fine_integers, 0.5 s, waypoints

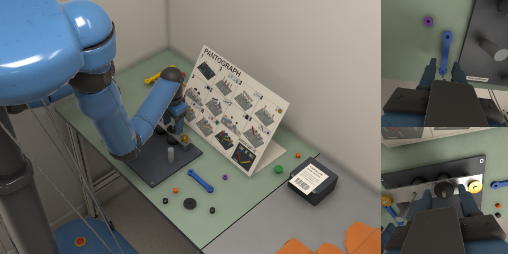R 462 -49 872, 0 0 -100, 0 -100 0, 56. L 346 179 843, 0 0 -100, -5 -100 0, 34. Base. Camera -341 -1011 2146, 47 51 -72, 74 -67 0
46156,-4862,87213,-31416,25,10,5626,34596,17860,84275,31399,-835,-26,3447,0,0,0

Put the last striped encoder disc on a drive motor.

41895,-12366,89635,-31412,31,18,5969,34583,17849,84281,31401,-835,-24,3447,-14,-1,0
